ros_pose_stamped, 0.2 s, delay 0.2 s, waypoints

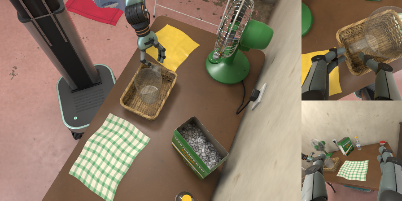R 567 -192 360, 43 89 -13, 84 -45 -31, 126, tips 0 -75 146, 12 74 147, -12 74 147. L 291 421 137, 45 16 -88, 33 -94 0, 31, tips 0 25 145, 12 -23 147, -12 -23 147. Camera 871 257 1087, -40 8 -91, 31 95 -5
right_pose: {position: {x: 0.5670, y: -0.1918, z: 0.3595}, orientation: {x: -0.693, y: -0.292, z: -0.496, w: 0.433}}
right_gripper: {position: 0.1261}
right_thumb: {thumb_x: 0.0000, thumb_y: -0.0749, thumb_z: 0.1456}
right_index: {index_x: 0.0115, index_y: 0.0736, index_z: 0.1467}
right_middle: {middle_x: -0.0115, middle_y: 0.0736, middle_z: 0.1467}
left_pose: {position: {x: 0.2910, y: 0.4212, z: 0.1368}, orientation: {x: -0.955, y: -0.161, z: -0.244, w: 0.041}}
left_gripper: {position: 0.0312}
left_thumb: {thumb_x: 0.0000, thumb_y: 0.0248, thumb_z: 0.1452}
left_index: {index_x: 0.0115, index_y: -0.0234, index_z: 0.1466}
left_middle: {middle_x: -0.0115, middle_y: -0.0235, middle_z: 0.1466}

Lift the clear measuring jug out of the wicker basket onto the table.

right_pose: {position: {x: 0.5673, y: -0.1917, z: 0.3597}, orientation: {x: -0.693, y: -0.292, z: -0.496, w: 0.433}}
left_pose: {position: {x: 0.3012, y: 0.4238, z: 0.1180}, orientation: {x: -0.947, y: -0.159, z: -0.277, w: 0.045}}
left_gripper: {position: 0.0314}
left_thumb: {thumb_x: 0.0000, thumb_y: 0.0247, thumb_z: 0.1453}
left_index: {index_x: 0.0115, index_y: -0.0238, index_z: 0.1467}
left_middle: {middle_x: -0.0115, middle_y: -0.0238, middle_z: 0.1467}
